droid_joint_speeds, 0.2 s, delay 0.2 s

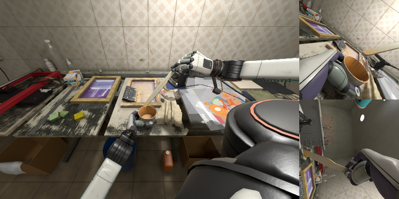R joints 76 130 -93 121 27 52 14, 330 -435 287, 92 17 -35, 11 76 64, 0, tips 15 42 120, 23 58 122, 4 53 122, -8 29 64, -17 31 56. L joints 28 6 -68 103 0 -30 106, 374 -294 59, -14 -96 -26, -99 15 0, 84, tips 15 1 122, 21 -101 120, 4 -96 123, -12 -94 119, -28 -94 102. Torso joints 353. Camera 118 -60 469, 54 -54 -65, -71 -71 0

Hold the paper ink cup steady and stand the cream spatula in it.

[0.16, -0.02, -0.48, 0.05, -0.08, 0.01, -0.56, 1.00, 0.000, 0.000, 0.000, 0.000, 0.000, 0.000, 0.000, 0.000, 0.000, 0.000, 0.000, 0.000, 0.000, 0.000, 0.000, 0.00, 0.01, 0.00, 0.00, 0.00, 0.00, 0.00, 0.25, 0.000, 0.000, 0.000, 0.000, 0.000, 0.000, 0.000, 0.000, 0.000, 0.000, 0.000, 0.000, 0.000, 0.000, 0.000, 0.000]
